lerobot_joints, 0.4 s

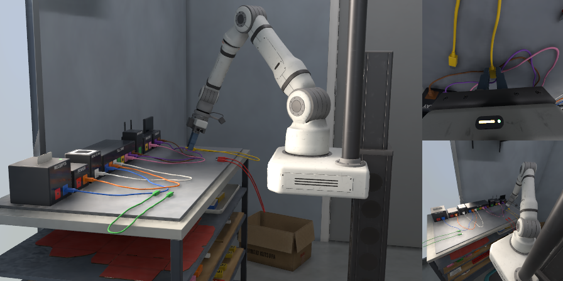R joints 37 39 108 38 29 -96, 541 -279 44, 31 14 -94, -44 90 -1, 14. Torso joints 546. Base. Camera -19 1758 434, 22 -96 -17, -97 -23 0
{"j1.pos": 37.1, "j2.pos": 39.0, "j3.pos": 107.7, "j4.pos": 38.5, "j5.pos": 28.9, "j6.pos": -96.3, "grip.pos": 13, "t1.pos": 545.9, "forward.pos": 0.0, "left.pos": 0.0, "turn_left.pos": 0.0}

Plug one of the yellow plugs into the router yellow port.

{"j1.pos": 34.5, "j2.pos": 32.1, "j3.pos": 104.1, "j4.pos": 28.5, "j5.pos": 34.3, "j6.pos": -75.6, "grip.pos": 0, "t1.pos": 545.9, "forward.pos": 0.0, "left.pos": 0.0, "turn_left.pos": 0.0}
